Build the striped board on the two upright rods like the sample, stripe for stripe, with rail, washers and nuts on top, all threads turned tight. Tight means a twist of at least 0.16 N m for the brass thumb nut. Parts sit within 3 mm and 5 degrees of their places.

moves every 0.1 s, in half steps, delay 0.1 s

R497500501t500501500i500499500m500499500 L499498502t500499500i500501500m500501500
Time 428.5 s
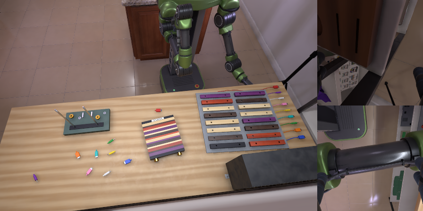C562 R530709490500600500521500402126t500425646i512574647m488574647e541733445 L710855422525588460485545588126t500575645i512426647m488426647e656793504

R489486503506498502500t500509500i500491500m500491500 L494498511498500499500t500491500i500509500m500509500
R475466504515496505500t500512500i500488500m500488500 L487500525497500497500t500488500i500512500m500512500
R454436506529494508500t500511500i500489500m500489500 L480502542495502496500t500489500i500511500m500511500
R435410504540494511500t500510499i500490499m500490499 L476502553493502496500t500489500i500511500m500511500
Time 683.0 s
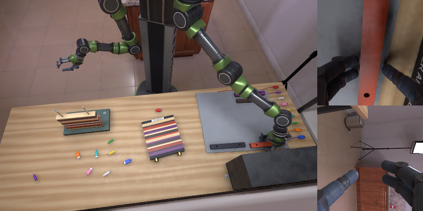C562 R330743452411526464476403490034t500474646i512525646m488525646e451739501 L657763324500600500510500400034t500526645i512475646m488475647e595692401

L499474504
L499450504
L497436503
L497438503
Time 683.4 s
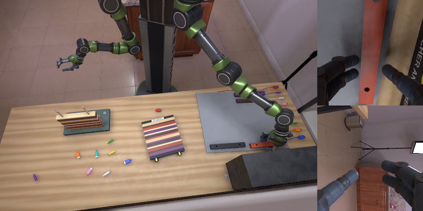C562 R330743452411526464476403490034t500474646i512525646m488525646e451739501 L658758324500600500510500400034t500526645i512475646m488475647e594694402

L497458503
hold
hold
hold
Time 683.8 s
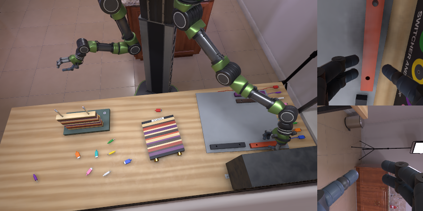C562 R330743452411526464476403490034t500474646i512525646m488525646e451739501 L657752324500600500510500400034t500526645i512475646m488475647e594695402

hold
L499510504498502499500
L499522504
L499532504
L499530502
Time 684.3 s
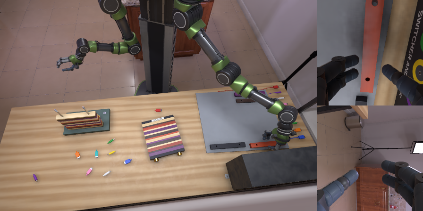C562 R330743452411526464476403490034t500474646i512525646m488525646e451739501 L657755325500600500509500400034t500526645i512475646m488475647e594695403

L499528502
L497528501
L497526501
L499524502
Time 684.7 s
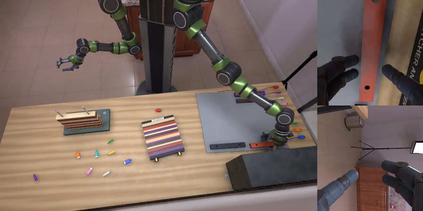C562 R330743452411526464476403490034t500474646i512525646m488525646e451739501 L657759324500600500509500400034t500526645i512475646m488475647e594694402

L499516504
hold
hold
hold
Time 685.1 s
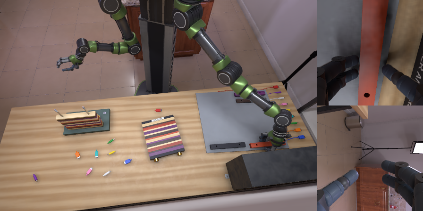C562 R330743452411526464476403490034t500474646i512525646m488525646e451739501 L657763324500600499509499400034t500526645i512475646m488475647e594693402

hold
L499474502
L499450502
L499434502
L497438503
